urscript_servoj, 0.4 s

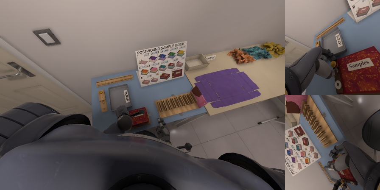R joints 6 41 -97 121 122 74 63, 263 -63 125, 82 58 3, 26 -33 -91, 16, tips 15 32 125, 24 62 125, 7 63 126, -9 40 66, -21 39 59. L joints -30 15 -34 129 -41 -87 75, 265 171 77, 0 -1 -100, -76 -65 1, 34, tips 14 -23 124, 24 -71 125, 7 -71 126, -10 -40 66, -22 -39 59. Torso joints 845. Base. Head 13 63. Camera 111 13 736, 44 11 -89, 23 -97 0
servoj([0.1080, 0.7236, -1.6951, 2.1178, 2.1254, 1.2836, 1.1007]) # right
rq_move(213) # right
set_thumb([0.015, 0.032, 0.125]) # right
set_index([0.024, 0.062, 0.125]) # right
set_middle([0.007, 0.063, 0.126]) # right
set_ring([-0.009, 0.040, 0.066]) # right
set_little([-0.021, 0.039, 0.059]) # right
servoj([-0.5184, 0.2561, -0.5882, 2.2508, -0.7098, -1.5155, 1.3161]) # left
rq_move(166) # left
set_thumb([0.014, -0.023, 0.124]) # left
set_index([0.024, -0.071, 0.125]) # left
set_middle([0.007, -0.071, 0.126]) # left
set_ring([-0.010, -0.040, 0.066]) # left
set_little([-0.022, -0.039, 0.059]) # left
set_torso([0.845])
set_base([0.000, 0.000, 0.0000])
set_head([0.2339, 1.1002])

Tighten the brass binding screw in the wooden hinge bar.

servoj([0.1079, 0.7242, -1.6953, 2.1176, 2.1245, 1.2832, 1.1013]) # right
set_middle([0.006, 0.063, 0.125]) # right
servoj([-0.5140, 0.2453, -0.5915, 2.2439, -0.7227, -1.5259, 1.3172]) # left
rq_move(187) # left
set_thumb([0.015, -0.029, 0.124]) # left
set_index([0.024, -0.066, 0.125]) # left
set_middle([0.007, -0.065, 0.126]) # left
set_ring([-0.010, -0.041, 0.066]) # left
set_base([0.000, 0.000, 0.0001])
